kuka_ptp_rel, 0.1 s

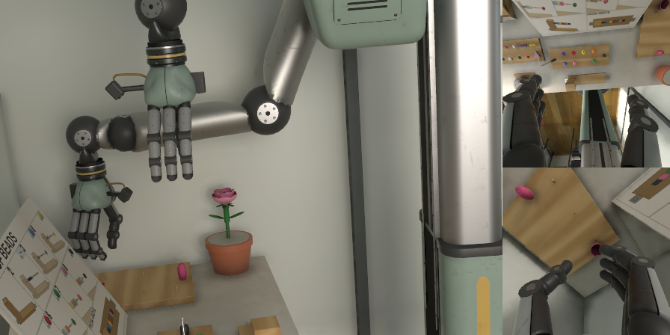R joints 19 -2 -5 74 0 -93 -60, 570 -189 116, -1 1 -100, 43 90 0, 42, tips 0 -31 145, 23 29 147, 0 29 147, -23 28 146. L joints 108 27 -115 135 -67 0 -75, 350 110 353, 0 0 -100, 0 -100 0, 126, tips 0 76 145, 23 -74 147, 0 -74 147, -23 -74 147. Torso joints 930. Base. Camera 183 1199 589, 5 -97 -23, -100 -3 -8

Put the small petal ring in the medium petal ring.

R: PTP_REL {A1 0.91, A2 -0.28, A3 -0.40, A4 -2.76, A5 0.13, A6 1.83, A7 0.35}
R: GRIP(40.7)
